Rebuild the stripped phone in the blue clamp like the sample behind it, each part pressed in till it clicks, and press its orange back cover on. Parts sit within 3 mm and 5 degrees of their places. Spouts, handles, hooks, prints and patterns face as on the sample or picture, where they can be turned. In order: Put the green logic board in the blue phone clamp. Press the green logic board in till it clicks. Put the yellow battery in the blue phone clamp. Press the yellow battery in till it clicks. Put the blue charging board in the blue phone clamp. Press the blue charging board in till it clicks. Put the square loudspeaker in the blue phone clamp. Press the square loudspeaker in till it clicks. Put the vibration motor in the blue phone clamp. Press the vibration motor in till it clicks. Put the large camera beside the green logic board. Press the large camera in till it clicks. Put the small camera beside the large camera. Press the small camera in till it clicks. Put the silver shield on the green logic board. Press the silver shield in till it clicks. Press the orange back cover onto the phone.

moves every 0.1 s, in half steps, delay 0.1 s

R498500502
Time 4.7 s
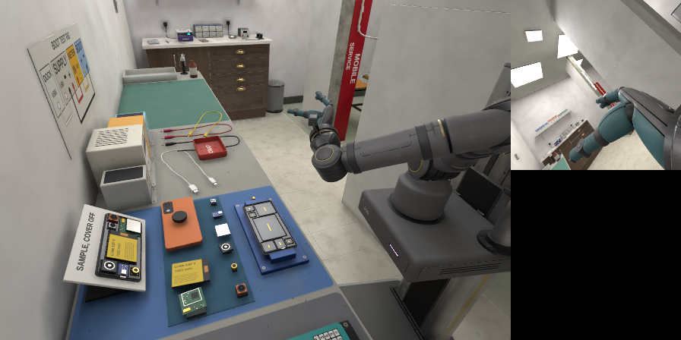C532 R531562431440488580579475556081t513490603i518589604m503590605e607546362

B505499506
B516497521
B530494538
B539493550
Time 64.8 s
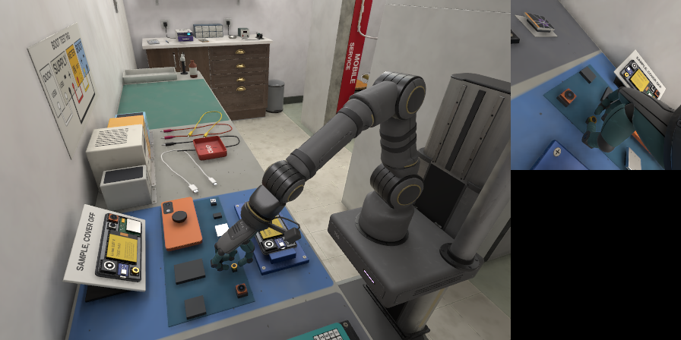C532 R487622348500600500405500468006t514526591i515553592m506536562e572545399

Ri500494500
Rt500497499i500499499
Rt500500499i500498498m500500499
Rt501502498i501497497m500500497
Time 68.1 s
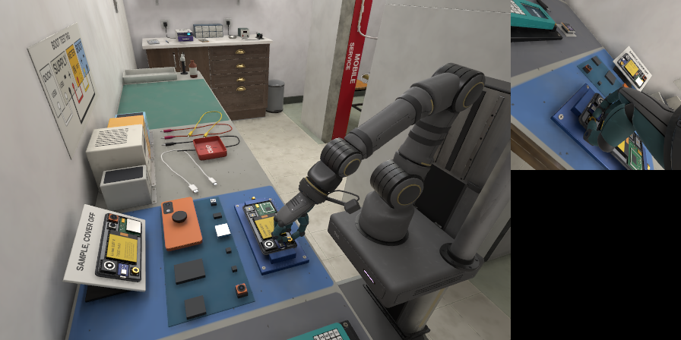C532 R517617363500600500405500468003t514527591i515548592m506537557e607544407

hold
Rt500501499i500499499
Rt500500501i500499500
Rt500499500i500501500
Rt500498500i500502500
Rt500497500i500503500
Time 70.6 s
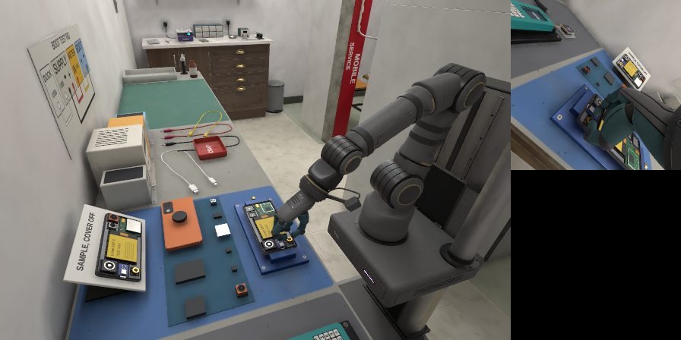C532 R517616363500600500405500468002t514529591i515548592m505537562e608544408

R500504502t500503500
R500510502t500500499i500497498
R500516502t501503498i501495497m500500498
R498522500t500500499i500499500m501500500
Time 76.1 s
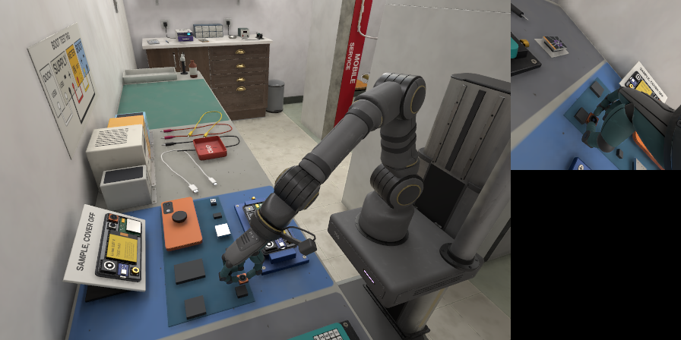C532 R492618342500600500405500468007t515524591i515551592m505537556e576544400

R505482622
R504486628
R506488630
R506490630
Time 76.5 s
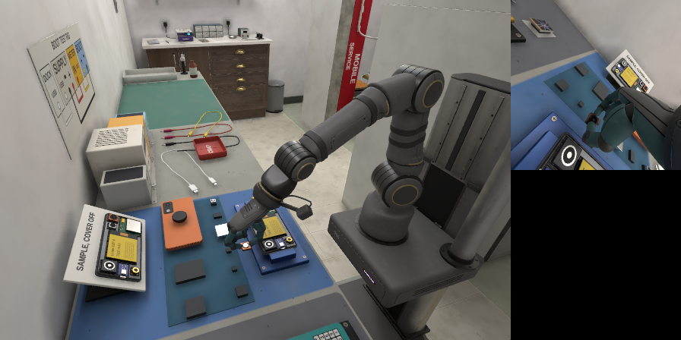C532 R493615362500600500405499468007t515524591i515552592m505537555e586542403

R507492627
R504496616
R503498600500502498500
R502502575
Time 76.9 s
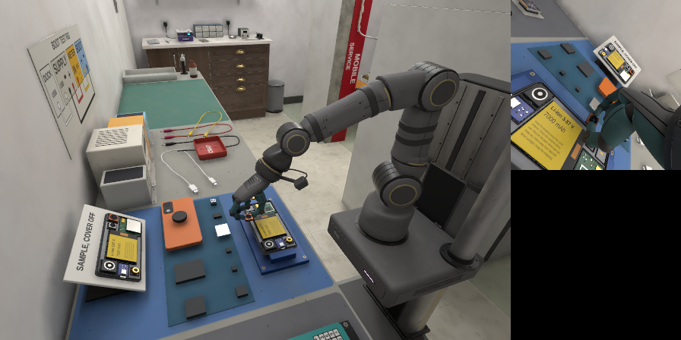C532 R494614382499600500405499468007t515524591i515552592m505537555e592542404

R502504551
R501506531500500500500
R500506516
R499504508
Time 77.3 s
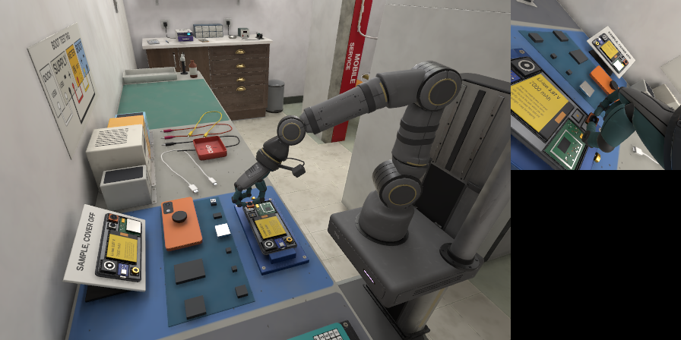C532 R495614390500600499405500469007t515524591i515552592m505537555e592542405

hold
hold
hold
R500506500500502500500
R498512500500504500500
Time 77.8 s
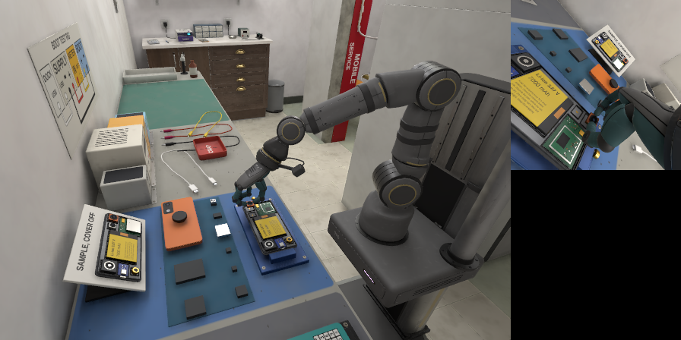C532 R495615391500600499405500469007t515524591i515552592m505537555e592542405

R498516500500506500500
R498514502500506500500
R500510502
hold
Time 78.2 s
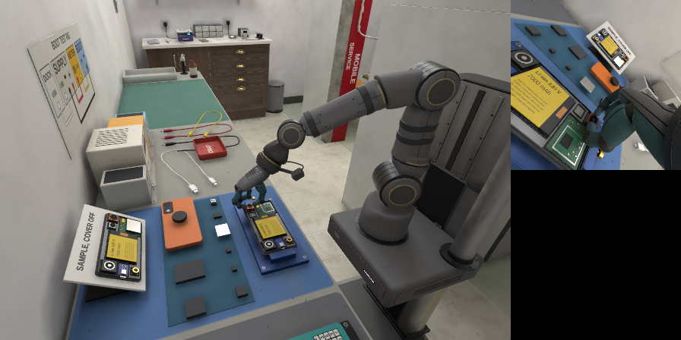C532 R495617391500600499404500472007t515525590i515552592m505537555e592542405

R500502500500502500500
hold
hold
hold
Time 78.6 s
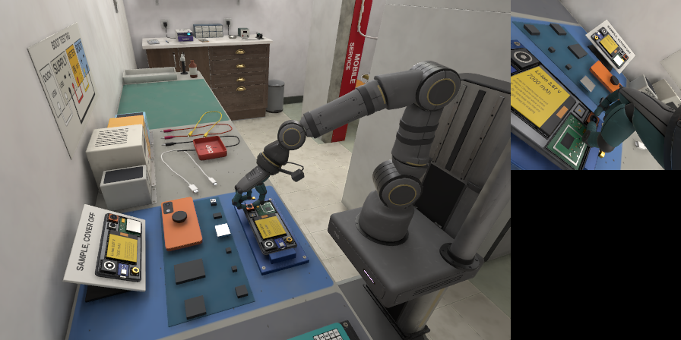C532 R495617391500600499404500472007t515525590i515552592m505537555e592542405

hold
Rt500502499i501497499
Rt501500500i500499500
Rt500499500i500501500
Rt500498500i500502500
Rt499497500i499503500
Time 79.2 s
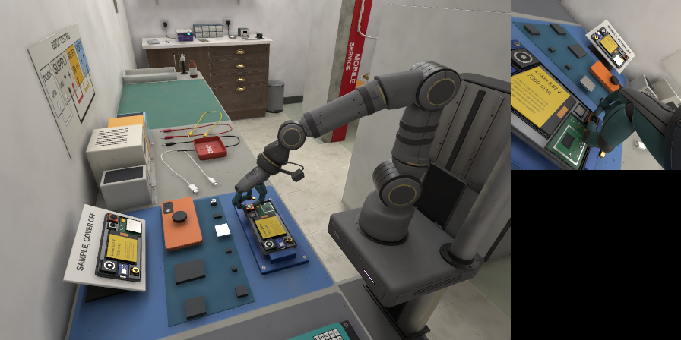C532 R495617391500600499404500472008t515524590i515553592m505537555e592542405

hold
Rt500499500i500503500
Ri500502500
hold
R498496502i499502500m500500501
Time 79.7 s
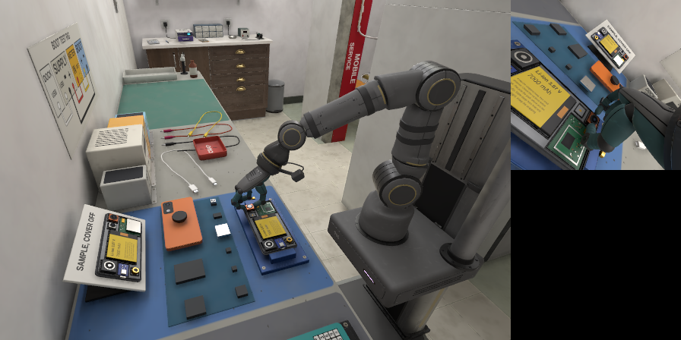C532 R495617391500600499404500472012t514522590i515556592m505537555e592542405

R498492502i500501500m500500504
R498486502m500500505
R498488500m500500505
Rm500500504
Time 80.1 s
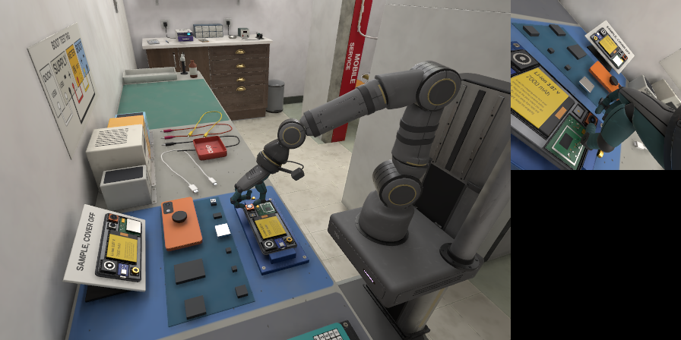C532 R495616391500600499404500473012t515522590i514557592m505537560e592542405

R500496500
hold
hold
hold
Rt500502501i500497500
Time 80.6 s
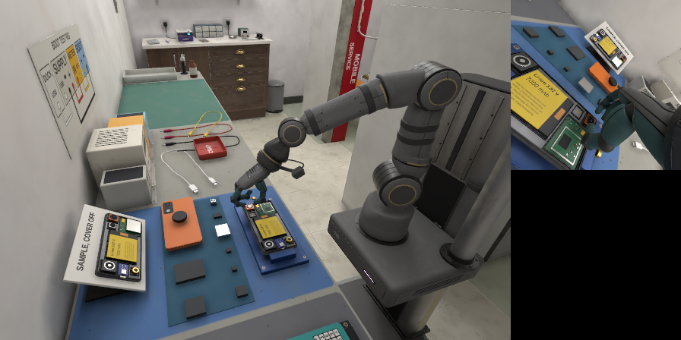C532 R495615391500600499404500472012t515522590i514557592m505537562e593542405

R500502502t500505501i500495500
Ri500495500
R500504502t500503500i501495500
Ri501495500
R500504500t500501500i501495500
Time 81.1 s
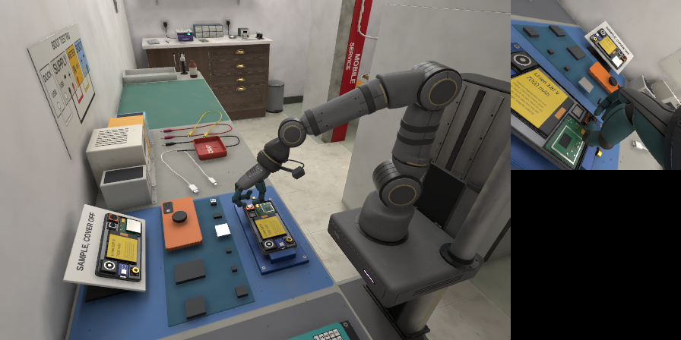C532 R495616391500600499404500472005t515527591i515551592m505537562e593542405

R500510500500504500500t500502500
R500516500500506500500t500503500
R500522500500506500500t500504500
R500530500t500500499i500499500
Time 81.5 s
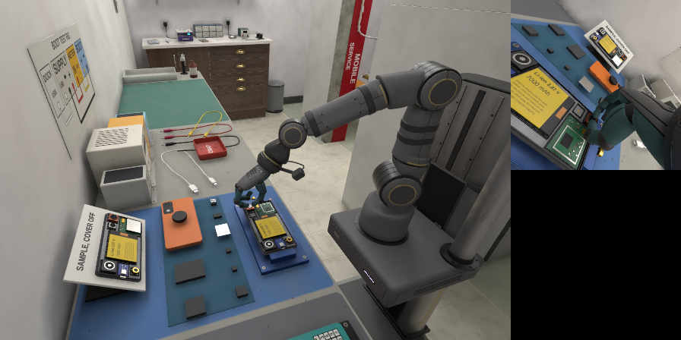C532 R495617391499600499403499474000t514530590i516546591m505537562e592542405

R500534500500502498500t500502499i500497499m500500499
R500536500t501504498i501495498m500500497
Ri501495499
Rm500500497
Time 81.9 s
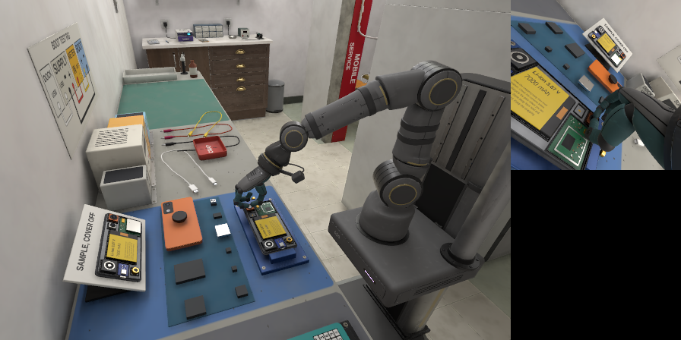C532 R495618391498600499403498476000t515531587i517545588m506537560e592542405

R502532500m500500497
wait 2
R502508500i500496501m500500498
R500486502t500500502i499499502m499500500
R487476508t500495504i499505504m500500503
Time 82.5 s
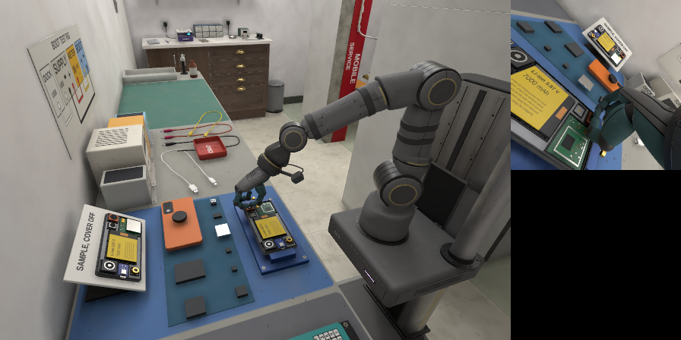C532 R494618391499600499403499476000t515533586i517544587m506537556e592542405

R467472517500496498500t500491504i498511504m500500505
R445478528500496500500m500499504
R430490534500496500500m500500504
R423500537m500500502
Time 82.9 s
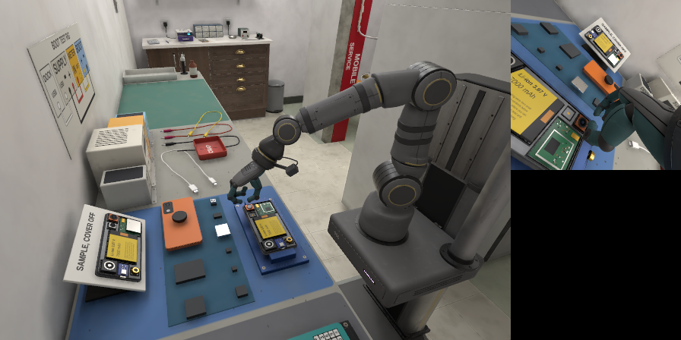C532 R489614394500600499403500474007t515525591i515554592m505536561e586542406

R421506538500496500500
R421512538
R425518537500496500500
R441520527500496502500
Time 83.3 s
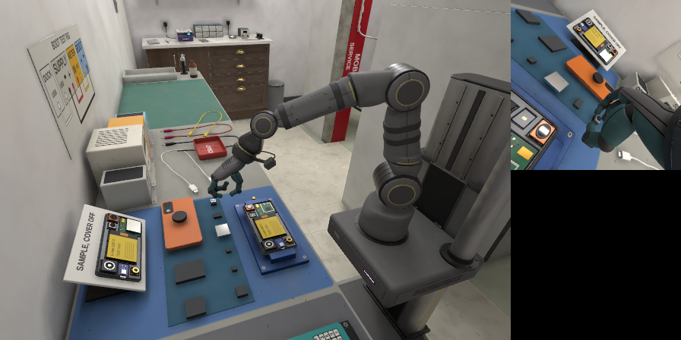C532 R476615400501600499404501473009t515524591i515555592m505536562e573545408

R460520520
R478516511502496502500
R489512506
hold
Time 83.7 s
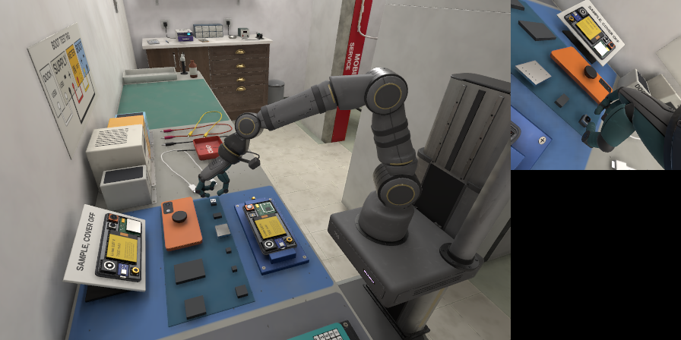C532 R470618403500600500404500470009t515524591i515555592m505536562e568547410

hold
hold
R501510496
R501516492
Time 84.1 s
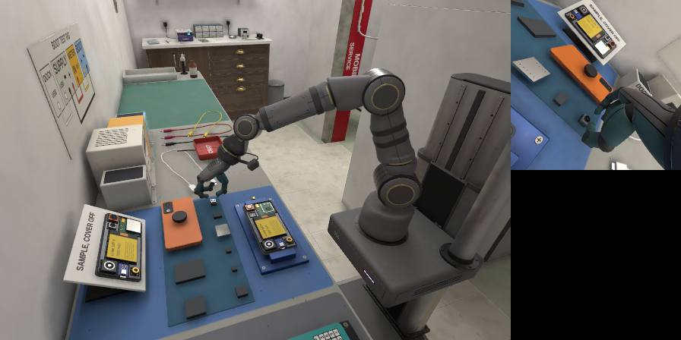C532 R469619403500600500405500470009t515524591i515555592m505536562e568547410

R501520492500498500500
R501516496
R500512498
hold
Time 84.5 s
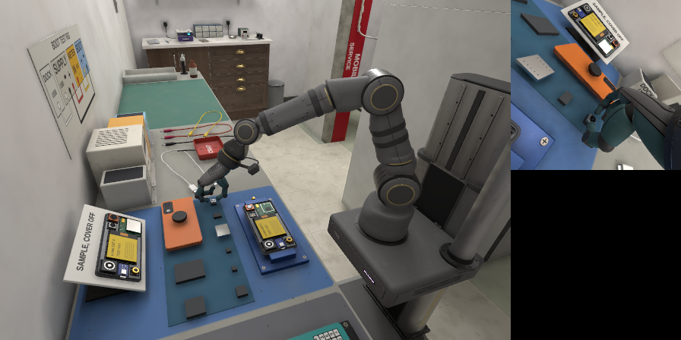C532 R470622402500600500405500469009t515524591i515555592m505536562e567547410

R500502500
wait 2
Rt500505500i500495500
hold
Ri501495500
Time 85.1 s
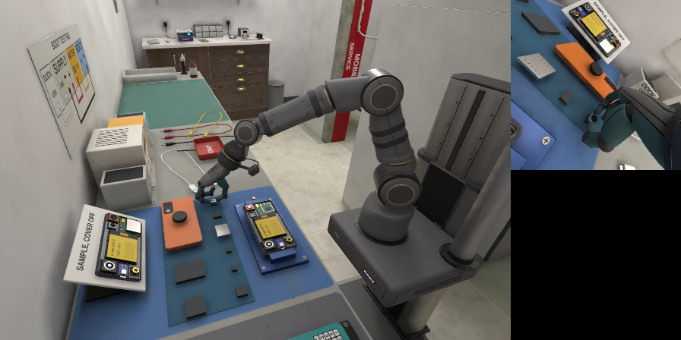C532 R470622402500600500405500469006t515526591i515553592m505536562e567547410

Rt499499499i500498499
Rt500500498i501497498m500500499
Rt500502498i500496498m500500497
R500496500
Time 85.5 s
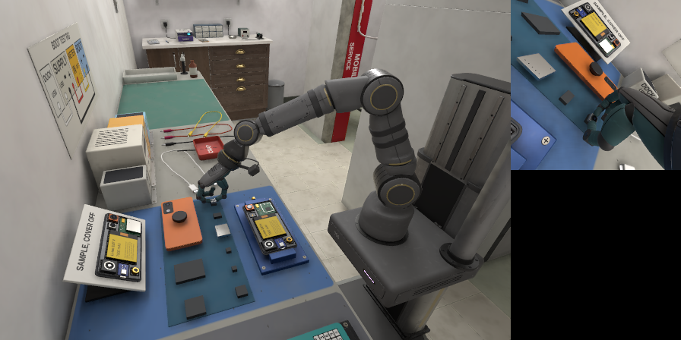C532 R470622402500600500405500469004t514527590i515550591m505536562e567547410

R500488500t501504499m500500497
R507480495i501496499m500500497
R520474487
R541472474m500500497
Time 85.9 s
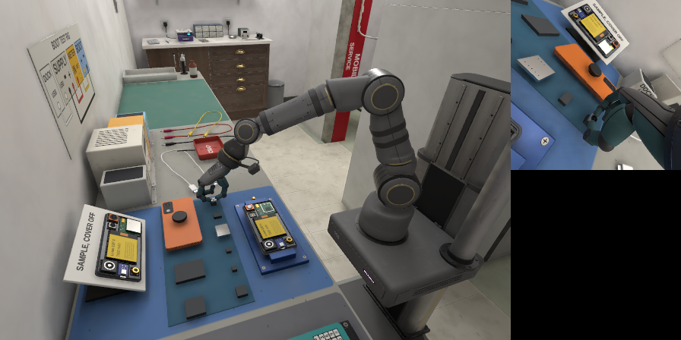C532 R470620402500600500405500469003t515527590i515550592m505536558e569546409

R561472461
R579474450
R588478443i500496498m500501499
R588484443
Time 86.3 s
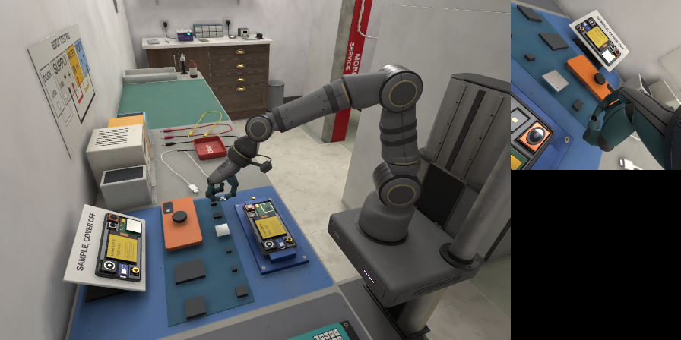C532 R480615395499600500405499469003t515527590i516549592m505536555e581543407

R581490446
R568498456
R549502469
R531506481498498498500
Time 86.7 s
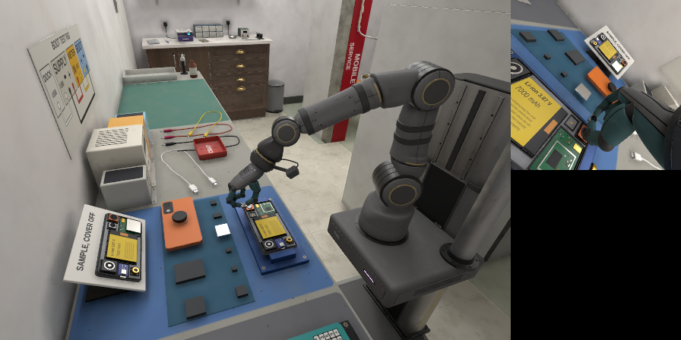C532 R493614387499600500405499469004t515527590i515549592m505537555e592542405

R516506488
R507506495
hold
hold
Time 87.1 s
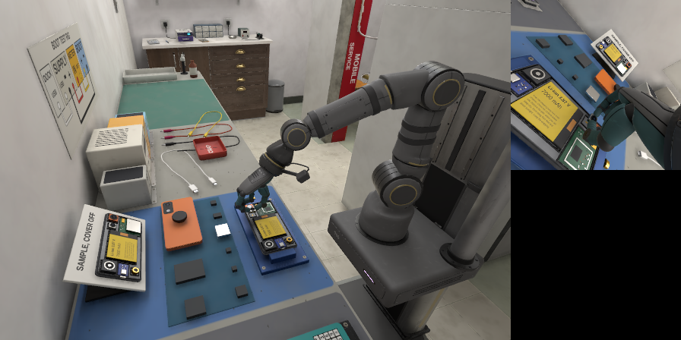C532 R497615385500600499405500468004t515527590i515549592m505537555e594542405

R500500500
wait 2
R498506502
R498512502500498500500
R498516502500496500500
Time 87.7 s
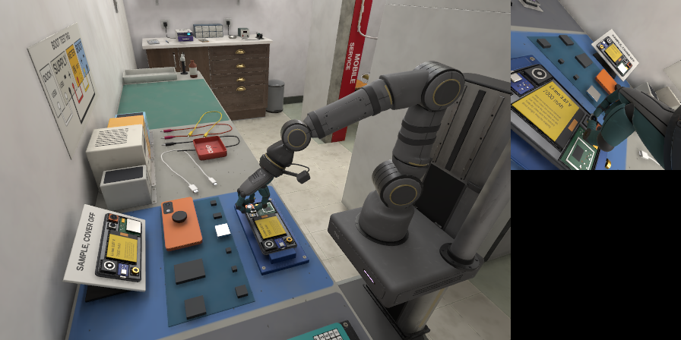C532 R497616385500600499405500468004t515527590i515549592m505537555e593542405

R500514502
R500510502500496500500
hold
hold
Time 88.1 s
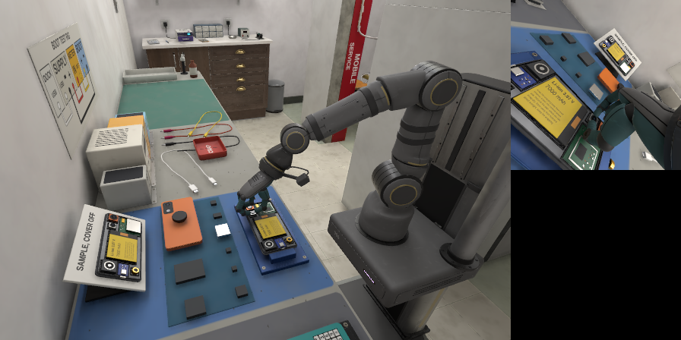C532 R497618385500600499406500466004t515527590i515550592m505537555e593542405

hold
hold
Rt500502499i500498499
Rt499500500i500499500
Rt500499500i500501500
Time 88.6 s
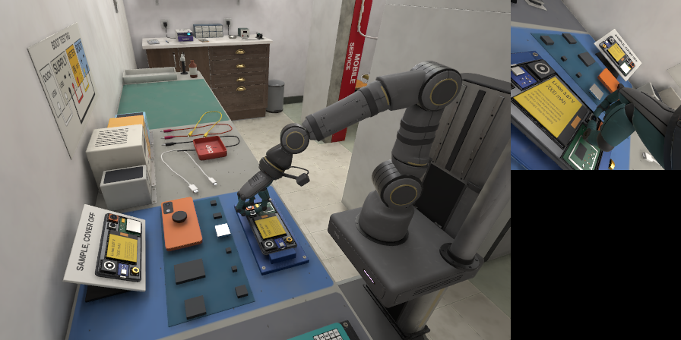C532 R497618385500600499406500466004t515527590i515550592m505537555e592542405

Rt500498500i500502500
Rt500497500i499503500
Rt500497500
Rt500499500i499503500
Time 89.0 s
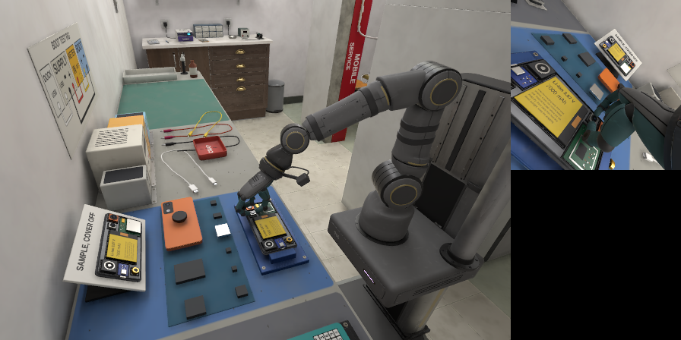C532 R497618385500600499406500466008t515524590i515552591m505537555e593542405

hold
R498498500
R498494500i499502501
R498490500
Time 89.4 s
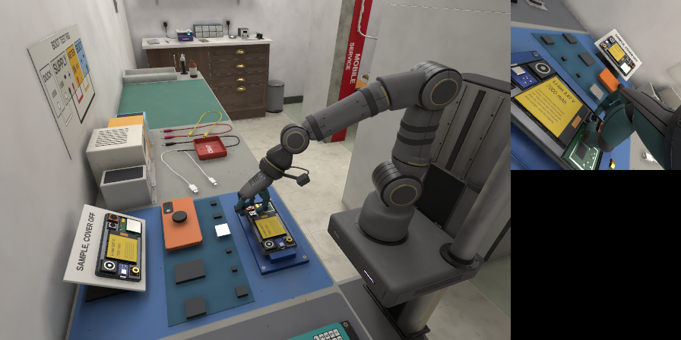C532 R497617385500600499406500466009t515524590i515554592m505537555e593542405

R498486502i500501500m500500503
R498488502m500500505
Rm500500505
R500496500i500499500m500499504
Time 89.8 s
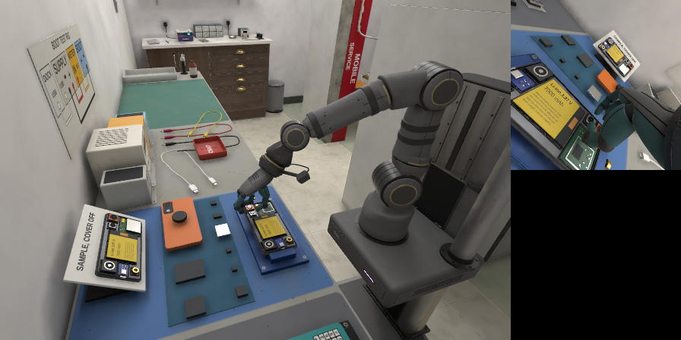C532 R497616385500600499406500466009t515524590i515555592m505537559e593542405

Rm500499503
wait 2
Rt500502500i501497500
R500502500t500505500i501495500
R500504500i501495500
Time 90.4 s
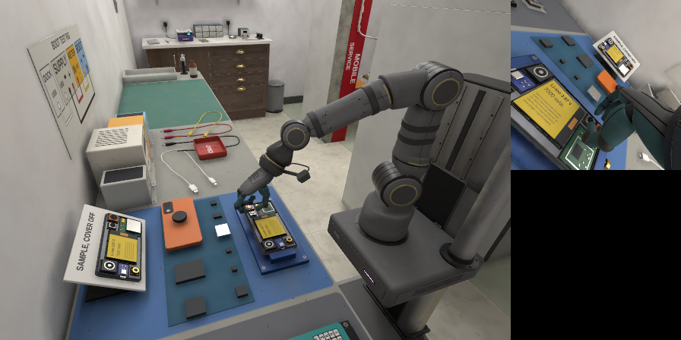C532 R497615385500600499406500466007t515525590i515553592m505536562e593542405

Ri500495500
hold
R500504500500502500500
R500510500500510500500t499502500
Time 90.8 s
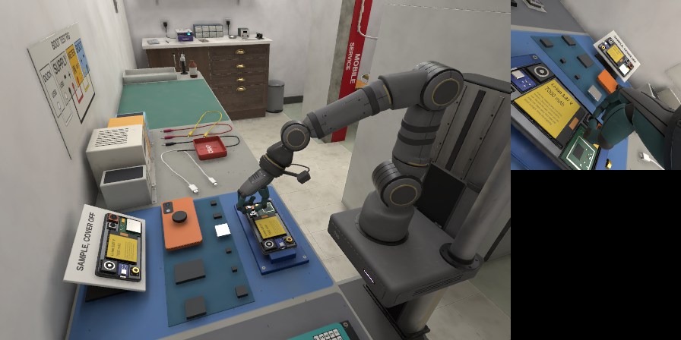C532 R497616385500600499406500466000t515529590i515547592m505536562e593542405

R498516500500518500500
R498522500500516500500t500499500i500499500
R500528502t501501498i501497499
R500532502t501504497i501495498m500500498
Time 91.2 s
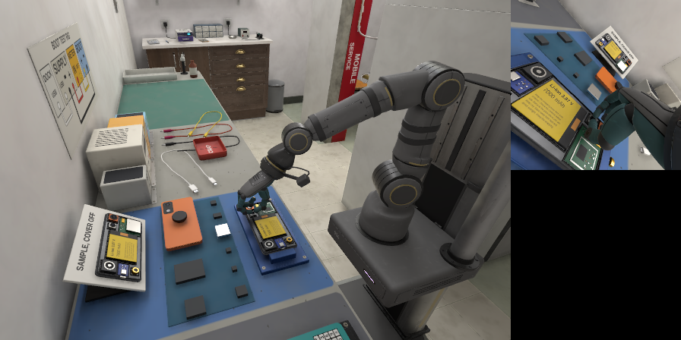C532 R497617385499600499404499473000t514529590i516546590m505536562e593542404

R502534500t501507497i501494498m500500497
R502534500
R502532500m500500497
Ri500496501m500500497
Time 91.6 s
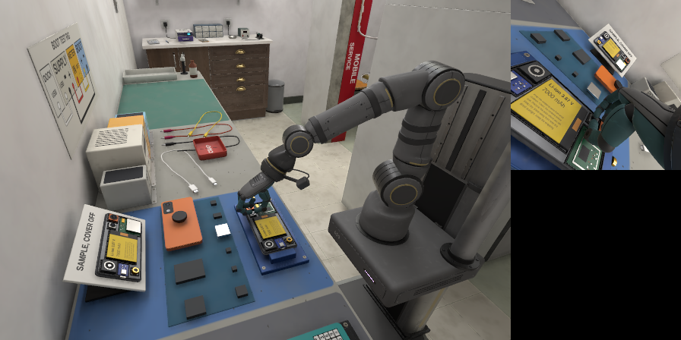C532 R497618385498600499403498475000t514529588i517544587m505536559e593542404

hold
Rm500500497
hold
R500518500t501505500i500498502m500500499
R500494500t500498503i498506504m500500502
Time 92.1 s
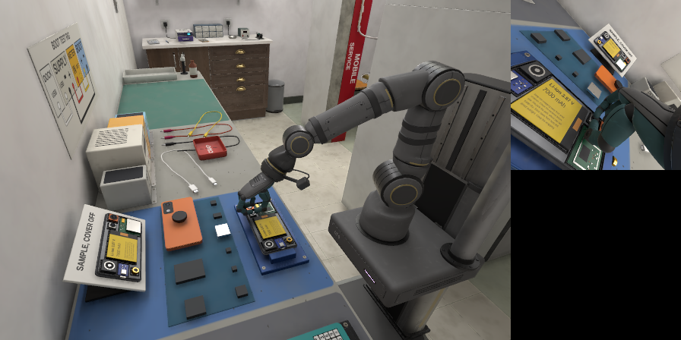C532 R497618385499600499403498474000t514528588i516544587m506536555e593542404

R492480497t500491503i498516505m500500504
R476472488500498498500t499487503i497517504
R455474479t500488501i498517502
R438488470500496500500i499508500m500500504
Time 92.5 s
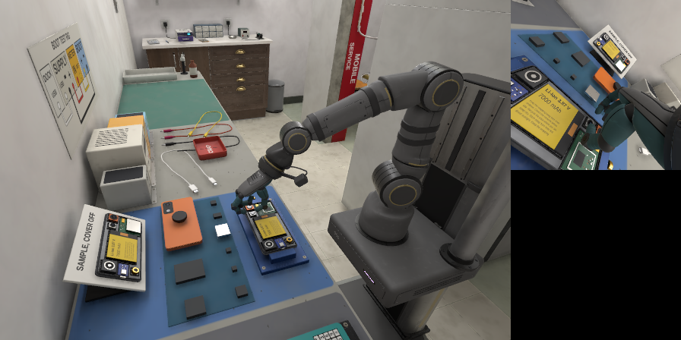C532 R494615383500600499404500474018t514518591i514561592m506536559e591542404

R429504465500496500500t500497500i500503500
R425516464500496500500
R434522467500496500500
R453524476500496502500
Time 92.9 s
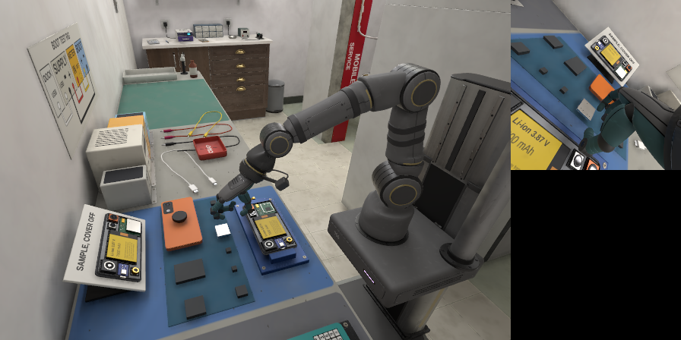C532 R482616378501600500404501472023t514515591i514564592m506536562e578543405

R472522485500496502500
R485516494500496502500
R494512499500496500500
hold
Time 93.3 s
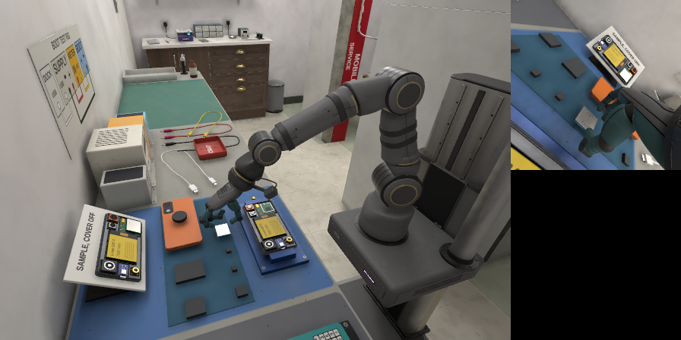C532 R479619376500600500405500469023t514515591i514564592m506536562e574545405

hold
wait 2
R498504498
R501510494
R501514494
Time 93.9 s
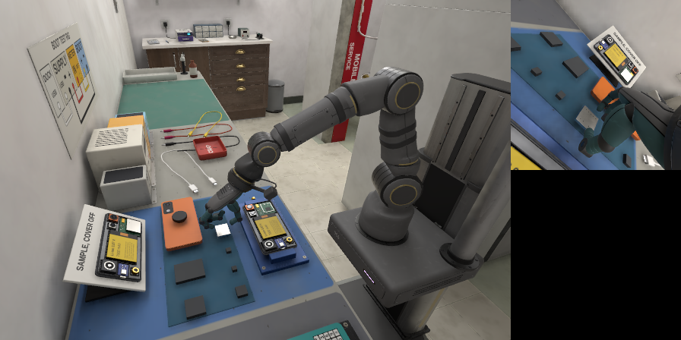C532 R479620376500600500405500469023t514515591i514564592m506536562e573545405

R501514496
R500510500
hold
hold
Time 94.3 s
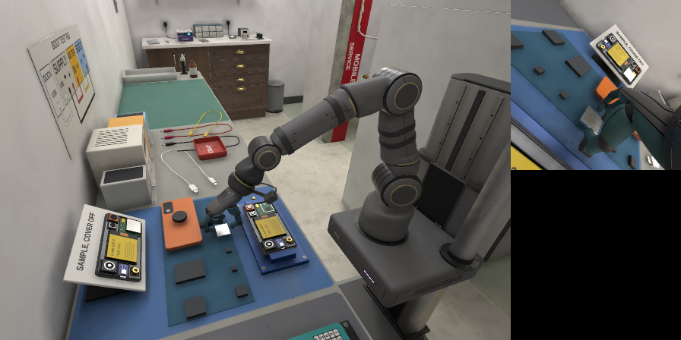C532 R479622375500600500405500469023t514515591i514564592m506536562e573545405

hold
R498500500t500503500i500497500
Rt500505500i500495500
Ri500495500
Ri500495500
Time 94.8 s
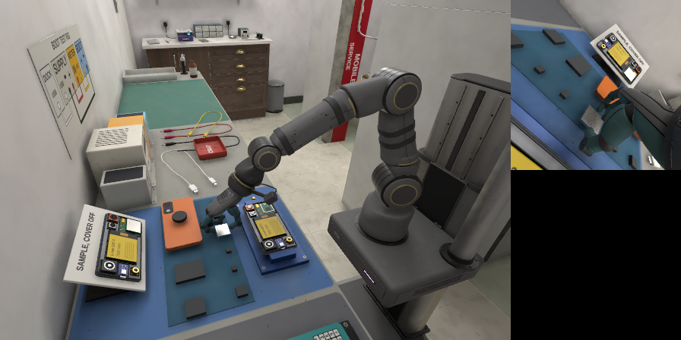C532 R479622375500600500405500469018t514518591i514560592m506536562e573545405

Rt501502500i501495500
Rt500499499i500499499
Rt500501499i501497499m500500498
Rt500502499m500500497
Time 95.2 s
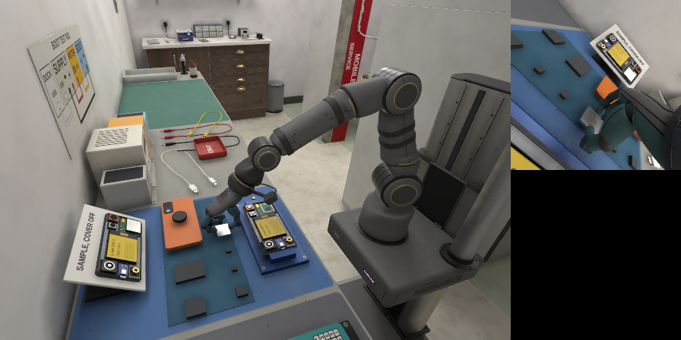C532 R479622375500600500405500469016t514518590i514558591m506536562e573545405

Rt500504499i500496499
R500494500t500504499i500496499m500500497
R502486502m500500497
R513476508
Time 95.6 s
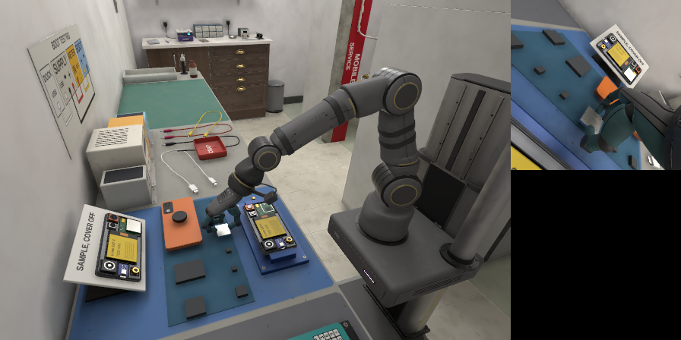C532 R479621375500600500405500469015t514519591i514558592m506536558e573545405

R527470518m500500497
R552466532
R572464546
R589468554
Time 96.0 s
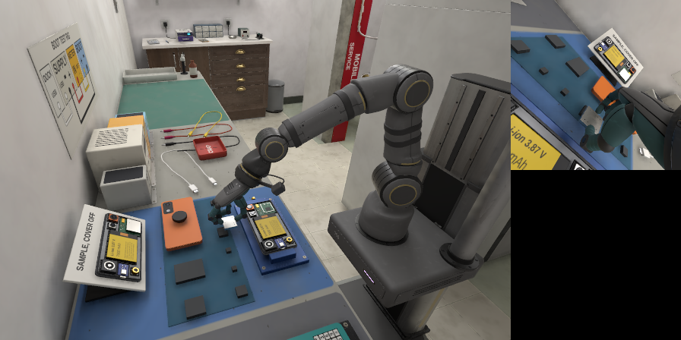C532 R486616379500600500405500469015t514519591i514558592m506536555e582543405

R594474557i501495498m500501499
R589484554
R579492549
R559502536
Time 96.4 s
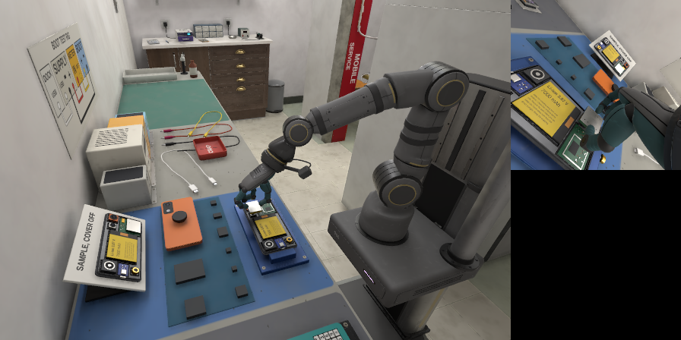C532 R501613388500600499405499469016t514519591i514558592m506537554e599542404

R541508525e542508492
R522510514
R511510508
hold
